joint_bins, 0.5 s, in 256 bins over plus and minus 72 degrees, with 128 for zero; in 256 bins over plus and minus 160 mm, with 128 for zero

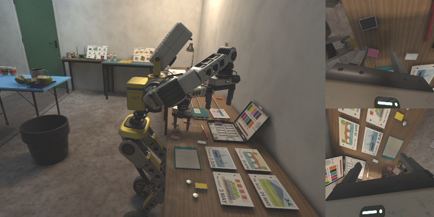R joints 143 63 -109 105 -60 112 -80, 349 -310 308, 0 0 -100, -83 -56 0, 110. L joints 80 -8 -86 115 82 -99 14, 206 -89 68, 1 0 -100, 95 -31 1, 65. Torso joints 312. Base. Camera 164 -1102 596, -7 92 -38, 100 9 4

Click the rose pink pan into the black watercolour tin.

128 128 128 128 128 128 128 255 124 117 121 123 123 132 132 150 128 128 128 128
